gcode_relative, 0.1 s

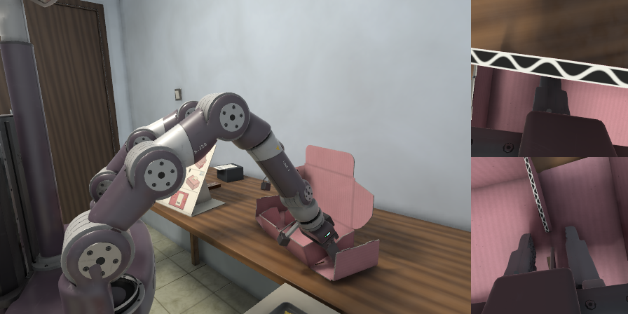R 602 -123 27, 52 3 -86, 5 -100 0, 36. L 648 115 86, 44 2 -90, 5 -100 0, 0. Base. Camera 135 -680 446, 33 92 -20, 94 -35 -3

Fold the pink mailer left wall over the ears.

T1 G91 G1 X9.0 Y0.5 Z-1.0 A0.2 B-1.1 C0.0 S35.7
T2 G91 G1 X0.0 Y0.0 Z0.0 A0.0 B0.0 C0.0 S0.3
